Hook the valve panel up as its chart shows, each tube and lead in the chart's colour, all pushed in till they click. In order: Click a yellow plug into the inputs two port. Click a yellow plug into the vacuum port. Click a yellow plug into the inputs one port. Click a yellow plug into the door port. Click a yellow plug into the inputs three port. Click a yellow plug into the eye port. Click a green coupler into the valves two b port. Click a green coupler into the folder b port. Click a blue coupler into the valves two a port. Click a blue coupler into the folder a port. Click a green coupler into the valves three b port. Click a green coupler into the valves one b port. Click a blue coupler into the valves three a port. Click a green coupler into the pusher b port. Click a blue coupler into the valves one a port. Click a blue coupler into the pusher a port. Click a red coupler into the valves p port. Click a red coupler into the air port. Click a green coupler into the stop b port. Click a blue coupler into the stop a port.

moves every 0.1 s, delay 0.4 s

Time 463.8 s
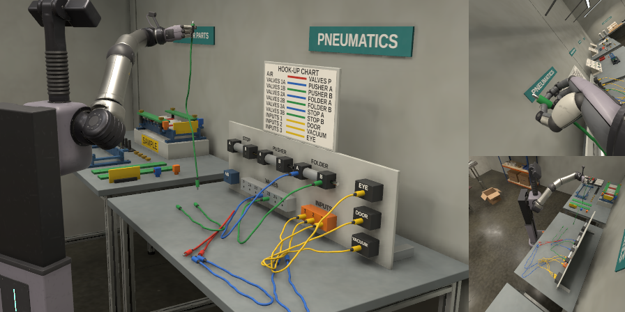C513 R465501766585491552552491415002t514528590i516547591m506538553r491536547e409524692

hold
hold
hold
hold
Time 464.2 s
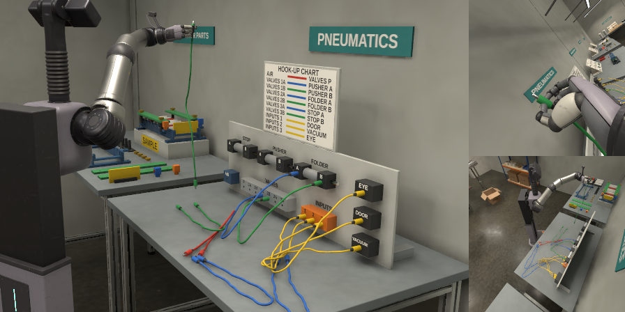C513 R465501766585491552552492415002t514528590i516547591m506538553r491536547e409524691

hold
hold
hold
hold
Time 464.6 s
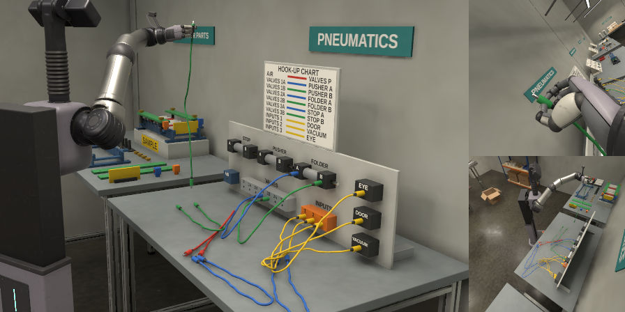C513 R465501766585491552552492415002t514528590i516547591m506538553r491536547e409524691

hold
hold
hold
hold
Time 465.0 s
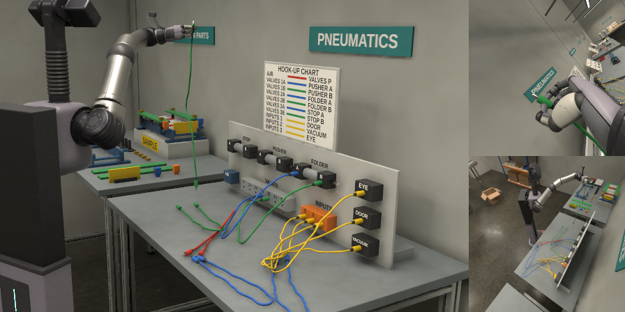C513 R465501766585491552552492415002t514528590i516547591m506538553r491536547e409524691

hold
hold
hold
hold
